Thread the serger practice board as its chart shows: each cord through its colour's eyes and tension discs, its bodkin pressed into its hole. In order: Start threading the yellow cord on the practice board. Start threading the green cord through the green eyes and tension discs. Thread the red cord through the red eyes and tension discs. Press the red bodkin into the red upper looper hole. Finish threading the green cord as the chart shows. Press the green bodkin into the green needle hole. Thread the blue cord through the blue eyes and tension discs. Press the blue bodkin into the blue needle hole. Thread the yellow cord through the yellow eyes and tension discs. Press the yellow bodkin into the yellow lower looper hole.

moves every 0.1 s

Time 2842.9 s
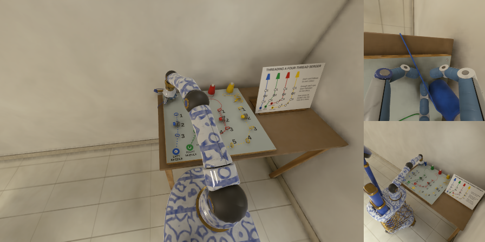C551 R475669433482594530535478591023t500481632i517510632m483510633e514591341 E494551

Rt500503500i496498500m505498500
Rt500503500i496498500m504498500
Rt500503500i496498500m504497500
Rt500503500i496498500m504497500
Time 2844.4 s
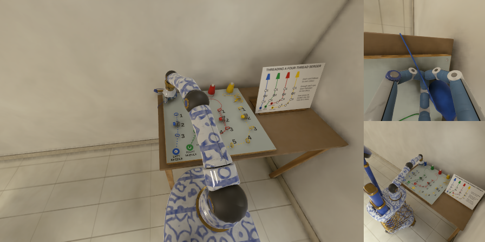C551 R475669433482594530535478591000t500493635i506504636m494504636e514591341 E494551

Rt500506496i493495494m508494494
Rm509494493
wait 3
R500496497
R501492495
R502489494
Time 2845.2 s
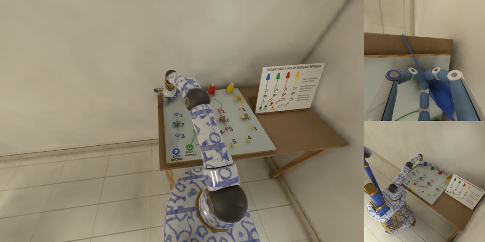C551 R475667432482594530535478591000t500493635i506504636m494504636e514588340 E494551

R501489494
R501490494
R501490494
R501489495
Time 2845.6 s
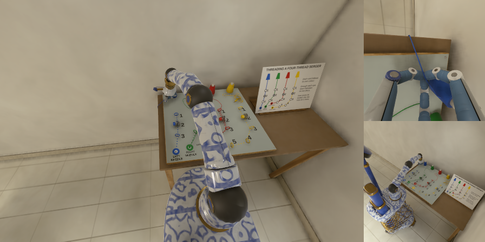C551 R475663429482594530535478591000t500493635i506504636m494504636e515583338 E494551

R501490495
R500494497
R500498498
hold
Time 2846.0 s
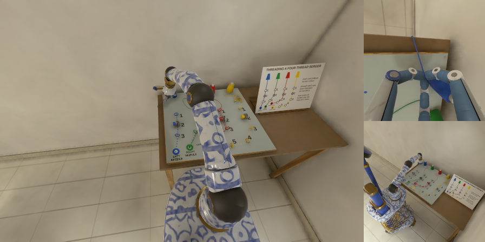C551 R476661428482594530535478591000t500493635i506504636m494504636e516580337 E494551

hold
hold
hold
R500500500
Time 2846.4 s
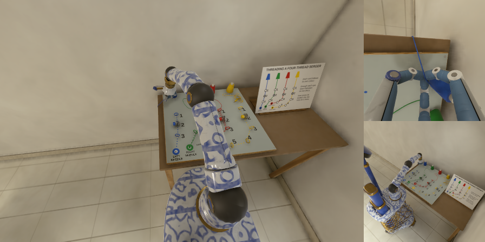C551 R476661428482594530535478591000t500493635i506504636m494504636e516580337 E494551

hold
hold
hold
hold
